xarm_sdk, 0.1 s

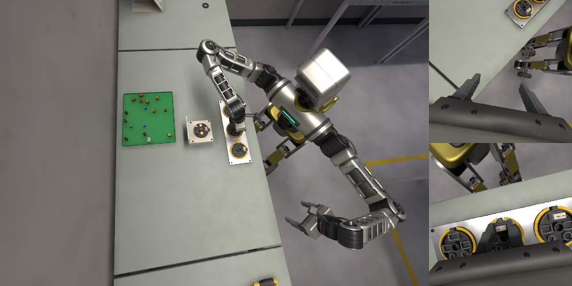R 248 -126 41, -27 16 -95, 51 86 0, 28. L 379 306 177, 0 -42 -91, -100 -1 0, 84. Base. Camera 700 60 953, -29 -21 -93, -77 63 10
right.set_servo_cartesian([248.2, -126.4, 41.2, -179.9, -18.1, 149.3])
right.set_gripper_position(215)
left.set_servo_cartesian([378.9, 305.9, 177.2, -180.0, -24.8, -89.7])
left.set_gripper_position(648)
base.move(0.0, 0.0, 0.0)

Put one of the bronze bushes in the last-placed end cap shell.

right.set_servo_cartesian([248.3, -126.4, 45.2, -180.0, -18.1, 149.3])
base.move(0.1, -0.1, 0.0)
